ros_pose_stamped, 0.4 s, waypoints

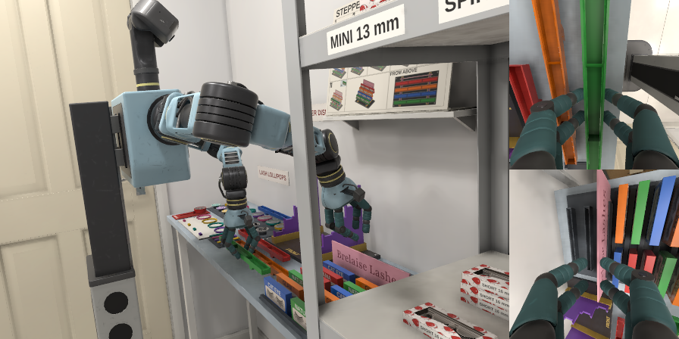R 417 -374 157, 38 1 -93, -93 0 -38, 16, tips 19 -16 131, 19 16 131, -19 16 131, -19 -16 131. L 254 -49 46, 0 0 -100, -100 3 0, 20, tips 19 18 130, 19 -18 131, -19 -18 131, -19 18 131. Base. Camera -145 -1118 451, 39 91 -14, 91 -41 -9
right_pose: {position: {x: 0.4173, y: -0.3745, z: 0.1567}, orientation: {x: -0.693, y: 0.695, z: -0.133, w: 0.138}}
right_gripper: {position: 0.0157}
right_thumb: {thumb_x: 0.0187, thumb_y: -0.0161, thumb_z: 0.1311}
right_index: {index_x: 0.0186, index_y: 0.0158, index_z: 0.1312}
right_middle: {middle_x: -0.0186, middle_y: 0.0164, middle_z: 0.1307}
right_ring: {ring_x: -0.0186, ring_y: -0.0164, ring_z: 0.1310}
left_pose: {position: {x: 0.2540, y: -0.0490, z: 0.0460}, orientation: {x: -0.698, y: 0.716, z: 0.001, w: 0.001}}
left_gripper: {position: 0.0205}
left_thumb: {thumb_x: 0.0186, thumb_y: 0.0183, thumb_z: 0.1300}
left_index: {index_x: 0.0186, index_y: -0.0183, index_z: 0.1306}
left_middle: {middle_x: -0.0186, middle_y: -0.0182, middle_z: 0.1308}
left_ring: {ring_x: -0.0186, ring_y: 0.0184, ring_z: 0.1307}
base: {forward: 0.0000, left: 0.0000, turn_left: 0.000}

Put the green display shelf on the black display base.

right_pose: {position: {x: 0.4174, y: -0.3746, z: 0.1566}, orientation: {x: -0.693, y: 0.695, z: -0.133, w: 0.138}}
right_gripper: {position: 0.0161}
right_index: {index_x: 0.0186, index_y: 0.0164, index_z: 0.1313}
right_middle: {middle_x: -0.0186, middle_y: 0.0170, middle_z: 0.1308}
right_ring: {ring_x: -0.0186, ring_y: -0.0170, ring_z: 0.1311}
left_pose: {position: {x: 0.3968, y: -0.0542, z: 0.0860}, orientation: {x: -0.707, y: 0.707, z: 0.003, w: 0.000}}
left_gripper: {position: 0.0055}
left_thumb: {thumb_x: 0.0186, thumb_y: 0.0079, thumb_z: 0.1261}
left_index: {index_x: 0.0186, index_y: 0.0011, index_z: 0.1226}
left_middle: {middle_x: -0.0186, middle_y: 0.0009, middle_z: 0.1226}
left_ring: {ring_x: -0.0186, ring_y: -0.0004, ring_z: 0.1229}
